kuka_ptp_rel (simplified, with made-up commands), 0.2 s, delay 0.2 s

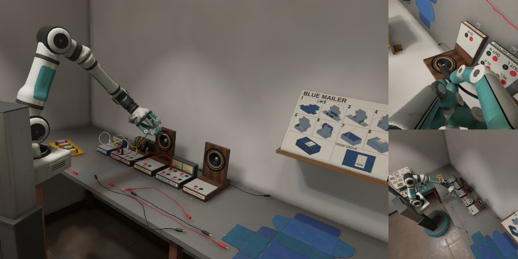R joints 19 13 121 -75 46 -3, 504 -340 318, 12 -78 -62, 80 45 -40, 20, tips 0 24 109, 9 -6 143, -16 -18 81, -5 4 143, -16 -5 147. Torso joints 704. Base. Camera -771 -934 787, 91 29 -30, 33 -94 9

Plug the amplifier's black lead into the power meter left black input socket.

PTP_REL {A1 2.84, A2 2.17, A3 -2.75, A4 8.59, A5 -4.07, A6 -3.20}
GRIP(20.0)
